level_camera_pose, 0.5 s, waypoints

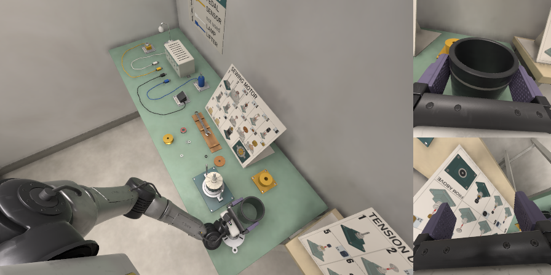R 479 623 -311, 12 98 13, -99 13 -2, 94. L 164 826 112, 87 0 49, 49 0 -87, 94. Base. Head 45 61. Camera 1731, 0 88 48, 100 0 0
R620656172512598513401513498094 L541706278587500549549500413094 B500500500 E500500

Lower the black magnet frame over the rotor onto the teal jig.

L541707278587501549549500413084
